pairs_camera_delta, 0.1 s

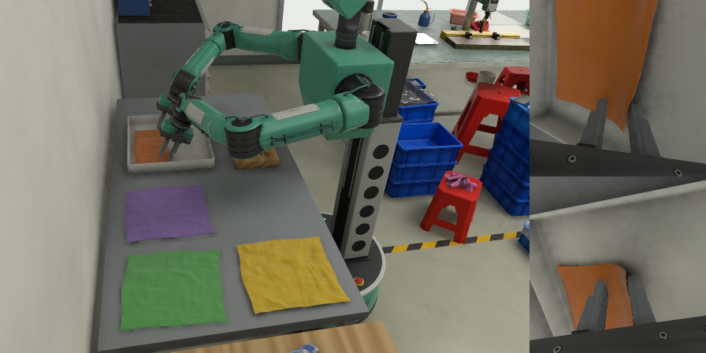R -401 -196 1831, -47 78 42, 84 26 47, 24. L -353 -82 1670, -46 78 43, 85 26 46, 24. Base. Camera 938, 6 -82 -57

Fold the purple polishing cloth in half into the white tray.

R: position x=+6 y=-8 z=-4 rotation rx=-0.2 ry=+0.2 rz=-0.3 | L: position x=+6 y=-7 z=-4 rotation rx=+0.1 ry=+0.1 rz=-0.2
